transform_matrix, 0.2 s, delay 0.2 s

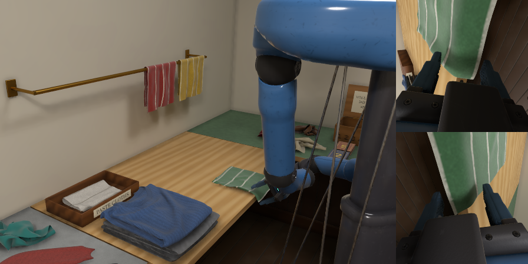R 572 -91 0, 62 53 -57, 44 37 82, 66. L 467 32 0, 62 53 -58, -44 -37 -82, 66. Base. Camera -796 710 769, 90 -29 -33, -30 -96 2
right matrix: -0.651 0.437 0.621 0.572 0.759 0.373 0.533 -0.091 0.001 0.819 -0.574 0.000; gripper: 0.066
left matrix: 0.646 -0.439 0.624 0.467 -0.763 -0.372 0.529 0.032 0.000 -0.818 -0.575 0.000; gripper: 0.066
base: 0.000 0.000 0.000

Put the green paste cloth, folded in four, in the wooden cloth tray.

right matrix: -0.650 0.437 0.622 0.579 0.760 0.373 0.532 -0.086 0.001 0.818 -0.575 0.006
left matrix: 0.645 -0.440 0.625 0.474 -0.764 -0.372 0.527 0.038 0.000 -0.818 -0.576 0.007
